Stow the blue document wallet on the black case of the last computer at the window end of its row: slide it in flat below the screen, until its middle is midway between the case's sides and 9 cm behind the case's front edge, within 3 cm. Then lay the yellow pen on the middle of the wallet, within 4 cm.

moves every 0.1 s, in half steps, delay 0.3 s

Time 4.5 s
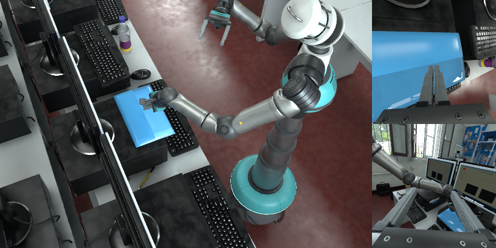C556 R530785543471507405404497529080e605813584 L465857518453578540475445579011e548810453

L546488506536498517500
L544494501534494516500
L542500499532490516500
L541504497530486516500
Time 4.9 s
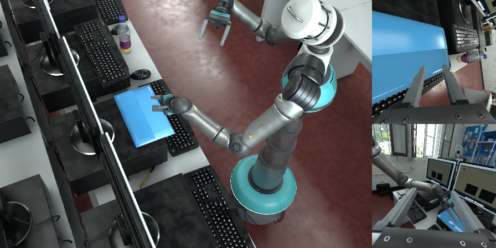C556 R530785543471507405404497529080e605813584 L475852520446559559483423561047e561818441

L539508493530484516500
L537512490528482518500
L536516486526478517500
L532520484524476515500
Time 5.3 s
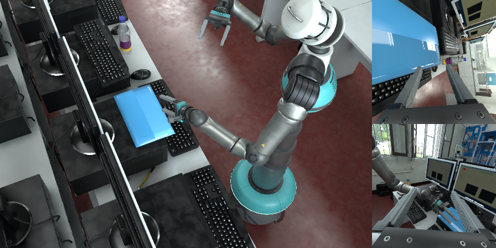C556 R530785543471507405404497529080e605813584 L484853519434537566488409539055e578826438

L528524481523474513500
L525524479523472513500e552512533
L523526479521468513500e538508533
L517530476517466512500e527506540
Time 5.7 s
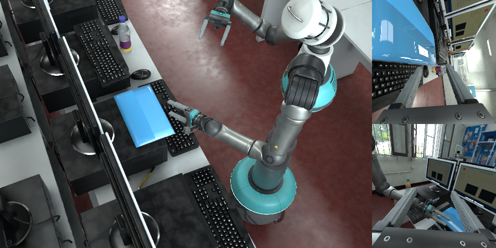C556 R530785543471507405404497529080e605813584 L491857516420517558493402519055e594831444

L511532477515466510500
L505530478513466508500
L490528481507466505500
L475526487502470502500
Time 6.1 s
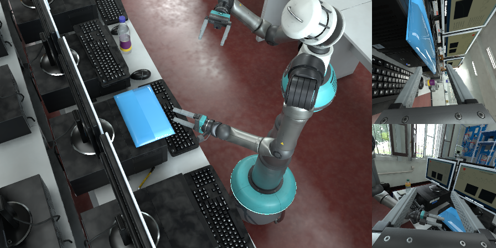C556 R530785543471507405404497529080e605813584 L495863511408503538499400504055e601832452

L454514500502482500500
L436504510
L432500512
L440500511
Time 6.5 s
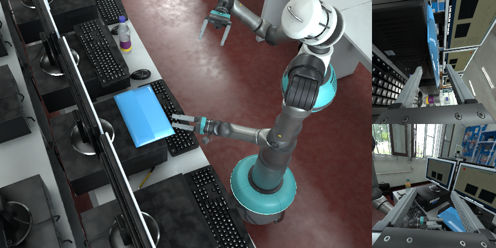C556 R530785543471507405404497529080e605813584 L489868509402499518501400500055e595832464

L465500506
hold
L500500500
hold
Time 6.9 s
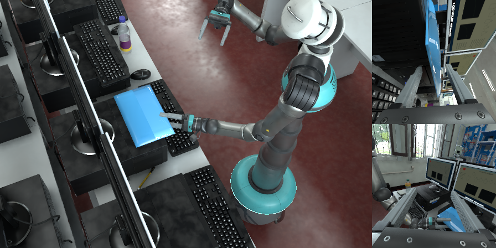C556 R530785543471507405404497529080e605813584 L477868511402499518501400500055e583830468

L500500502
L495498511500502500500
L490496519502504500460
L492498515502502500460
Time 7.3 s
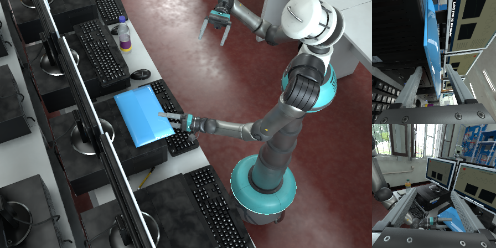C556 R530785543471507405404497529080e605813584 L477868511402499519501400500055e583830468

L497500506500500500460
L500500502500500500460
L500500500500500500466
hold
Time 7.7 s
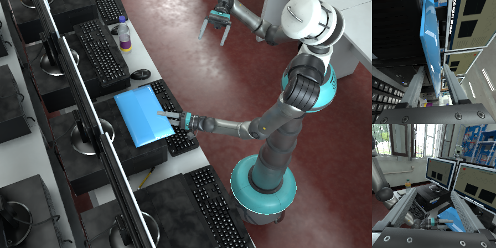C556 R530785543471507405404497529080e605813584 L476867514402499520501400499029e580829470

hold
hold
L502504498
L504490497
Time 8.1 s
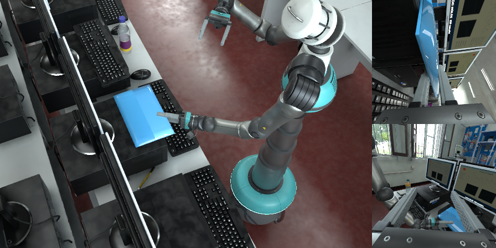C556 R530785543471507405404497529080e605813584 L476866514402498520502400499016e580829470

L507474495
L509462489e547512492
L512462485500500502500e541508493
L507476491e523504493
Le504502497
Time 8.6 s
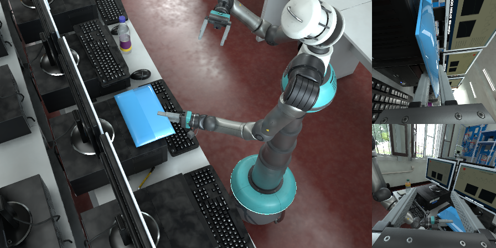C556 R530785542471507405404497529080e605814584 L477862513402500520500400499016e587831468

hold
L500498500
L503498494
L514496469
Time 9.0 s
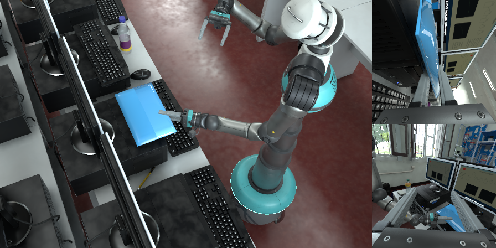C556 R530785543471507405404497529080e605814584 L478859511402500520500400499016e590831467

L527496441
L538494416
L544492405500500504500
L544492403
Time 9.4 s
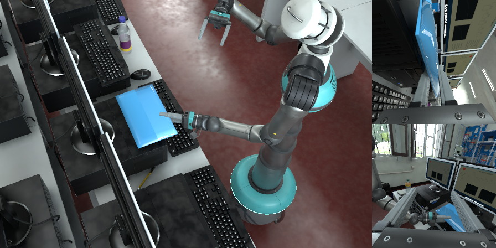C556 R530785543471507405404497529080e605814584 L481859505402500520500400499016e594832462

L544494403e549486427
L544494403500498502500e547480427
L544492403e540474420
L542492400
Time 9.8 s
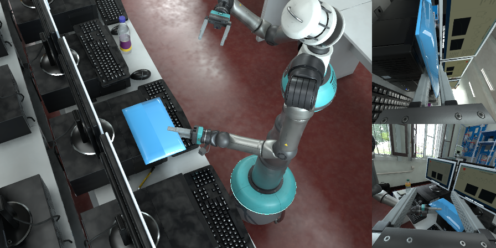C556 R530785543471507405404497529080e605813584 L491859483402500520500400499016e606831445

L542494404
L544494405
L544492403
L542494402
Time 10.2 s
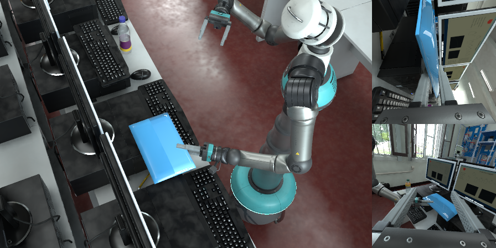C556 R530785542471507405404497529080e605814584 L500858462402500519500400499016e614824427

L542496404498500502500e515450443
L544496405
L544496405
L542498402
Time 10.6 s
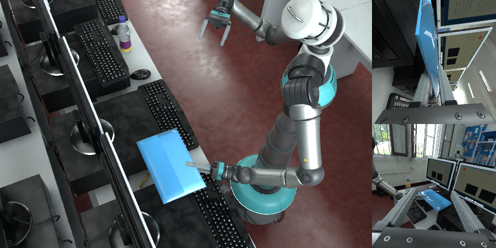C556 R530785542471507405404497529080e605813584 L510858440402501519499400500016e618813412

L542500402
L542504404
L539510408500500502500
L532518421
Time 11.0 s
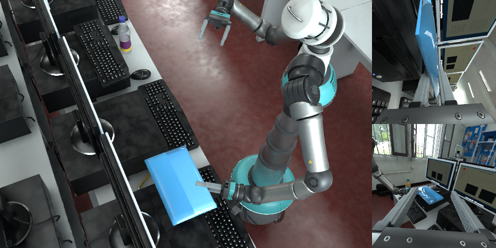C556 R530785542471507405404497529080e605813584 L520858418402501519499400500016e618802402

L519520442
L510514469
hold
hold
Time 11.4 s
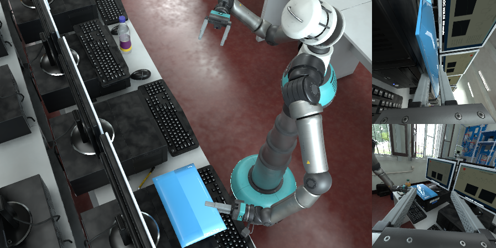C556 R530785542471507405404497529080e605813584 L527862401402501519499400500016e614800400

hold
L508510497502498500500
L517522494
L515530496502498502500
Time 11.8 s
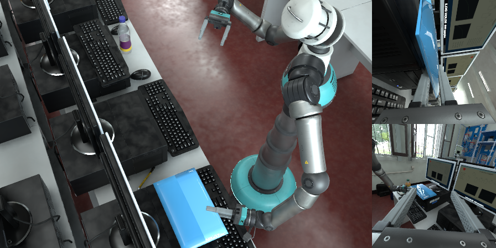C556 R530785542471507405404497529080e605813584 L527862400402501519499400500016e614801400

L508530499502498500520
L502518500
hold
L502504500
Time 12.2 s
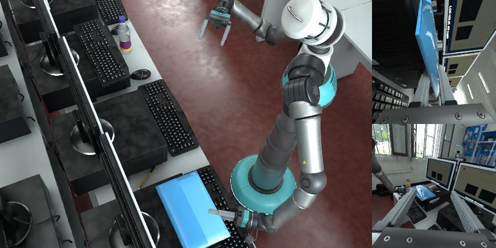C556 R530785542471507405404497529080e605813584 L530868399402501518499400499020e612806403

L506502499
L529500495e520498502
L556500491
L566500490
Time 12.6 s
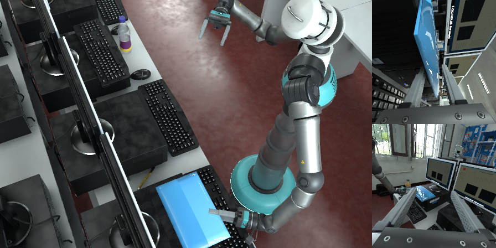C556 R530785543471507405404497529080e605813584 L530869399402501518499400499036e612807404

L557498493
L526490517
L499484544
L481484558
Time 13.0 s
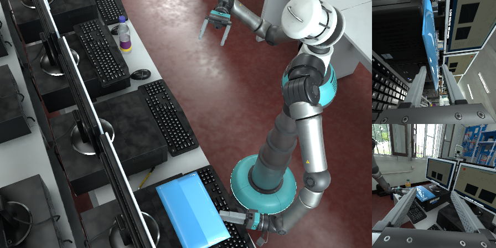C556 R530785543471507405404497529080e605813584 L542869397402501517499400498036e618805404

L475484559
L471488557
L468492546e507504507
L461494519e496508503
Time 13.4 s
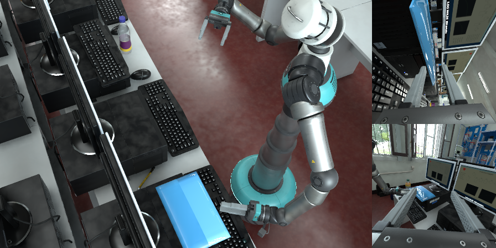C556 R530785543471507405404497529080e605813584 L540865408402501517499400498036e623801403

L459498493
L456500479
L455500476
L456502479
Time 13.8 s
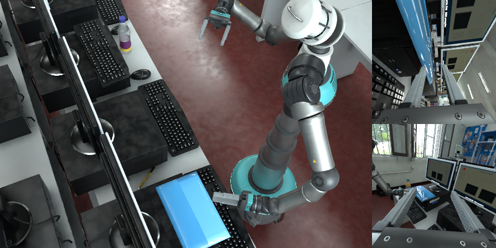C556 R530785543471507405404497529080e605814584 L532864413402501517499400499036e622803404

L462502483
L477500489
hold
hold
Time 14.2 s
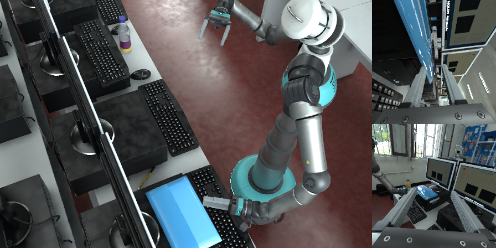C556 R530785543471507405404497529080e605814584 L523864409402501518499400499036e614804403

L498500500
L496498501498500500500
L490480515493506495500
L476460529485512488490
L447456540480516485500
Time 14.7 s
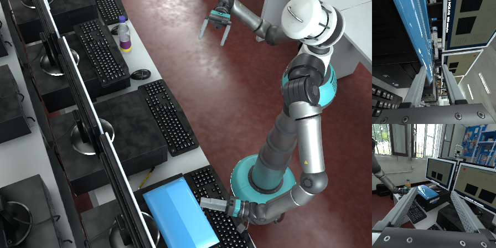C556 R530785543471507405404497529080e605814584 L522864408402501518499400499036e614804402

L420462547476518485500e467464472
L396470544474516483500e452478480
L377480533474514483500e433490488
L367492518472510480500
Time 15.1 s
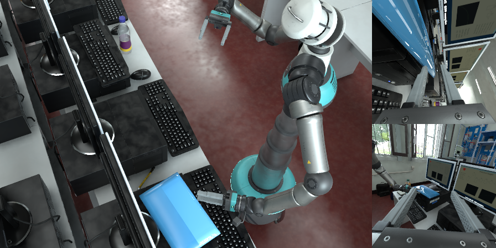C556 R531785543471507405404497529080e605814584 L517858416405513527489401511026e612794395

L491508493500500498500
hold
hold
hold
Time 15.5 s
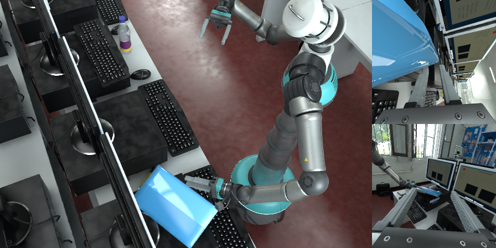C556 R531785543471507405404497529080e605814584 L508854425410523536483403519025e607790393

L489500489498496504500
L489500491
L491500493
hold
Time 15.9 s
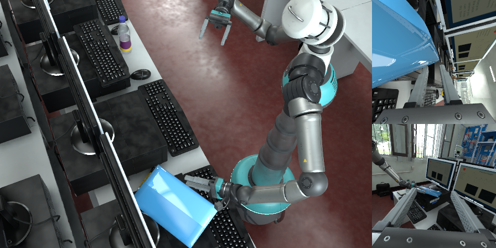C556 R531785543471507405404497529080e605814584 L508854426410524536482404519026e607790393

L493498493
L495498495
L497500496
L498500498
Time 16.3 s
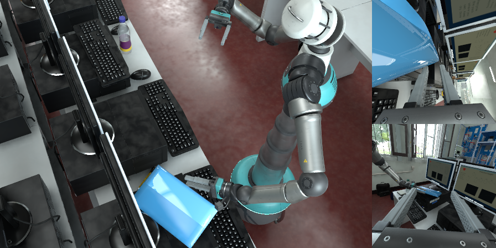C556 R530785543471507405404497529080e605814584 L508854426410524536482403519026e608791393

L498498498
L498504498
L500514500
L500524500
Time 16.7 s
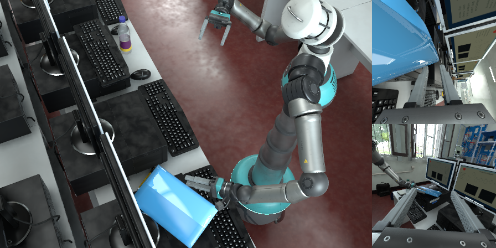C556 R530785543471507405404497529080e605814584 L509854426409523535483403519026e609791393

L500528500
L500528498
L500526498
L498522498
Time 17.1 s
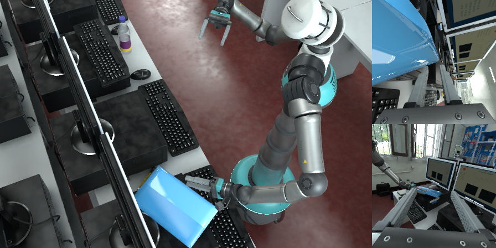C556 R530785543471507405404497529080e605814584 L509858427409523535483403519026e607794395

L496512498
hold
hold
L506500483498494502500
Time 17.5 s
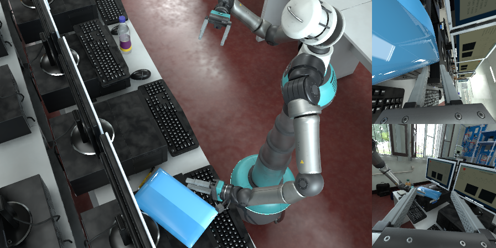C556 R530785543471507405404497529080e605814584 L510863427409523535483403519026e606797396

L516500470498490502500
L519498464500488502500
L517498464500488502500e528500505
L515498463498488502500e528502505
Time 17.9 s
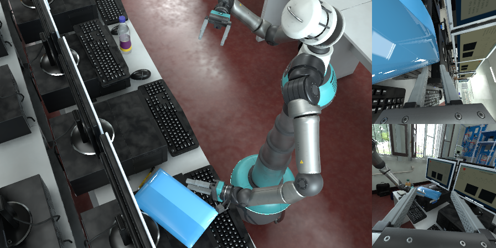C556 R530785543471507405404497529080e605814584 L511863425409524533482404519026e609797396

L515498463498488502500e524500505
L513500463500488502500e520500504
L512502465500490502500e517502506
L512504465500490502500
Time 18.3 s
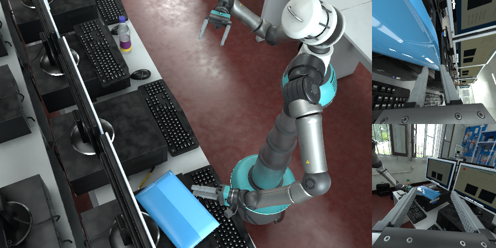C556 R530785543471507405404497529080e605814584 L516863419406524526480404518026e614796397

L510506467500490502500
L505504478
hold
L494498497
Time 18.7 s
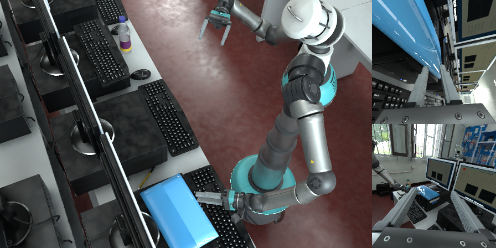C556 R530785543471507405404497529080e605813584 L520865412405524519479404516026e618796398

hold
L498498500
L517498510
L538494523498500504500
L528474538495506507500
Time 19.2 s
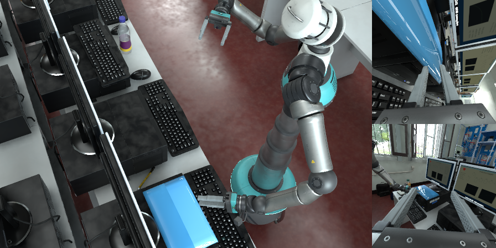C556 R530785543471507405404497529080e605814584 L521865410404524517479404516026e618796398

L494452548490512513500
L455448555488518515500
L430454562486522512500
L412466562483524504500e443510489
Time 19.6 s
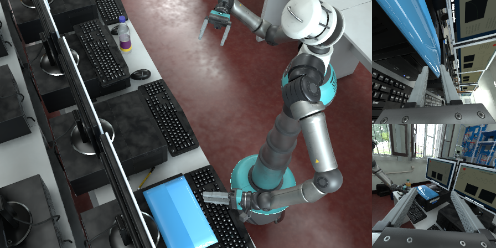C556 R530785543471507405404497529080e605813584 L525861416404520520484403519026e623794399

L405480555480522496500
L403492549477518487500
L408506543477516477500
L417512534477512471500
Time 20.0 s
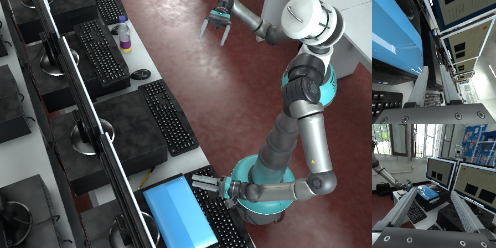C556 R530785543471507405404497529080e605814584 L506852431408519534494406534026e611796396

L424514525477510471500
L437516521480508469500
L442514515478504467500e419484506
L448514512478502467500e420482512
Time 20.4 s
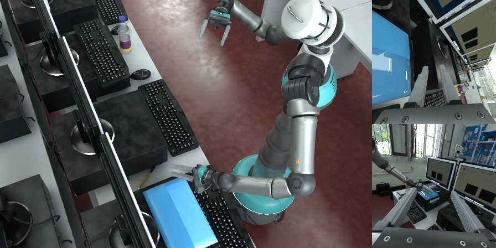C556 R530785543471507405404497529080e605814584 L490853438416539538483415550026e593796396

L453512506478502467500e425488519
L457508505478502467500
L461506503478500467500
L466502502478500469500
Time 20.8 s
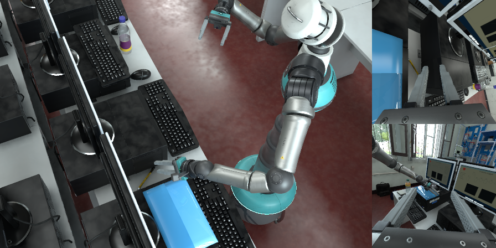C556 R530785543471507405404497529080e605813584 L477857441430563532467431564026e576793399

L469498502478500469500
L471492503478500469500
L474486501478500469500
L476476499476500469500
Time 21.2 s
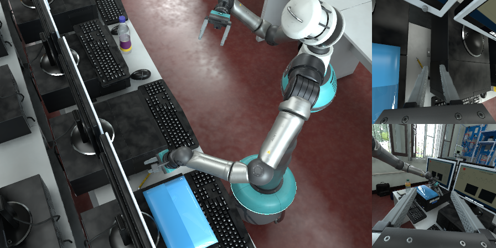C556 R530785543471507405404497529080e605814584 L469858442447583520454452575026e561795408

L478468501475500471500
L481464504477500477500
L487466504482500486500
L494478501489500493500
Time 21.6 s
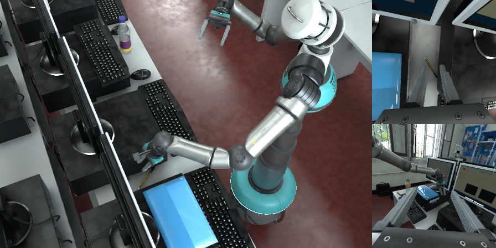C556 R530785542471507405404497529080e605814584 L463853441468595504446479581026e545792423

hold
L500500500
hold
hold
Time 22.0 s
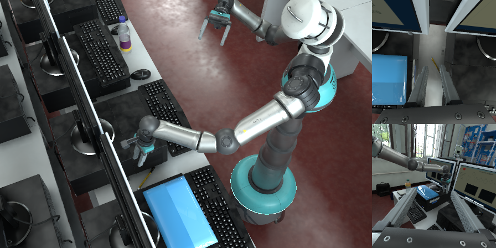C556 R530785543471507405404497529080e605814584 L460847442477597492445494583026e540788430

R500506500 L500506500
R500516500e500516500 L500516500e500516500
R500528500e500530500 L500528500e500530498
R500538500e500540500 L500538500e500540498
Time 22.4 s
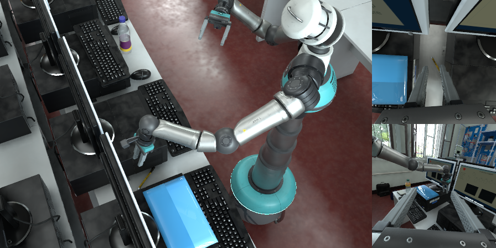C556 R530786543471507405404497529080e605814584 L460848442477597492445493583026e540789430

R500544500e502542500 L500544500e500542500
R500550500e502544498 L500552500e502546502
R500550500e502544498 L500550500e500544502
R500544500e500542498 L500544500e500542500
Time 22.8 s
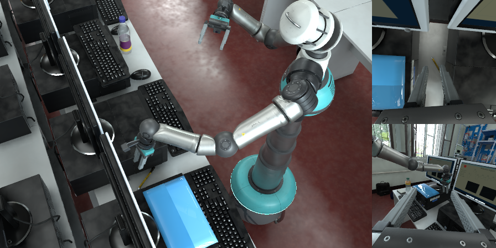C556 R530793542471507405404497529080e605822584 L460856442477597492445494583026e540796430

R500542500e500540500 L500540500e500540500
R500538500e500538502 L500536500e500540500
R500540500e500540500 L498538500e500540500
R500540500e500540500 L500540500e500540500
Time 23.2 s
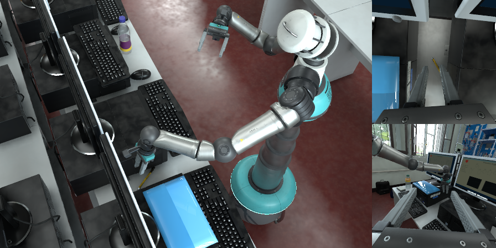C556 R530805542471507405404497529080e605831584 L460867442477597492445494583026e540806430

R500538500e500540500 L500540500e500540500
R500538500e500540500 L500538500e500540500
R500540500e500540500 L500538500e500540500
R500540500e500540500 L500540500e500540500
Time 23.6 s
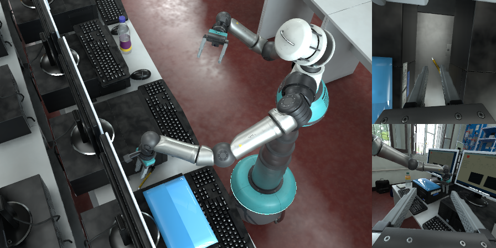C556 R530813542471507405404497529080e605840584 L460875442477597492445493583026e540815430

R500538500e500540502 L500538500e500538500
R500540500e500540500 L500540502e500540500
R500540500e500540500 L500538500e500540500
R500538500e500540500 L500540500e500540500
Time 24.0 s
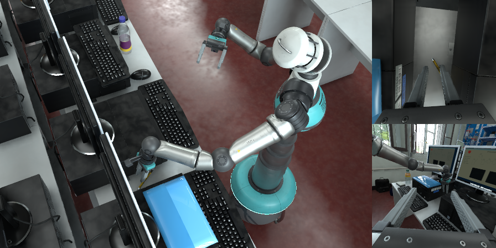C556 R530821543471507405404497529080e605849584 L460884442477597492445494583026e540824430

R500536500e498538502 L500536500e500538498
R500530500e496536503 L500530500e500536496
R500518500e496526501 L500518500e500526498
R500508500 L500508500
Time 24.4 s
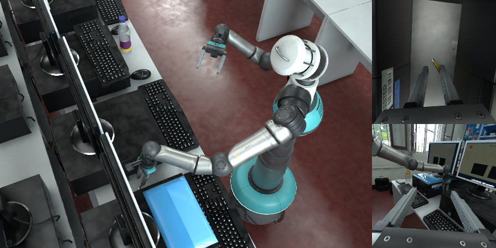C556 R530831543471507405404497529080e605858584 L460893442477597492445493583026e540833430

hold
L500502500
hold
hold
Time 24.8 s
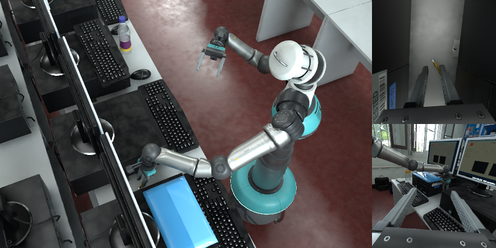C556 R530832543471507405404497529080e605861584 L460894442477597492445493583026e540836430

R500500500 L501524504498502500500
L501548508498502502500
L497558506498502502500
L494552501
L496532500
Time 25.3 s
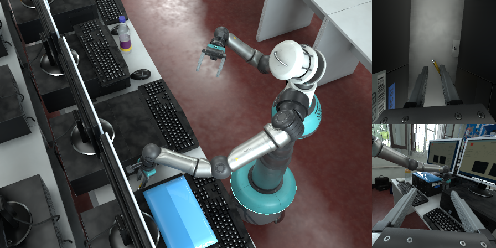C556 R530832543471507405404497529080e605861584 L460898442477597492445494584026e540838431

hold
hold
L500504500498500500500
hold
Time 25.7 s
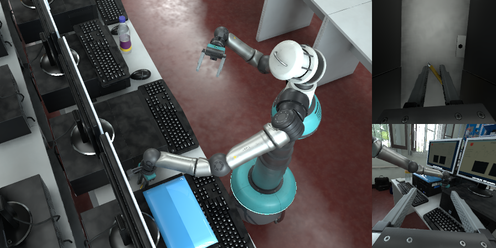C556 R530832543471507405404497529080e605861584 L460906443476597491446494584026e540839434

hold
L500502500502500500474
hold
hold
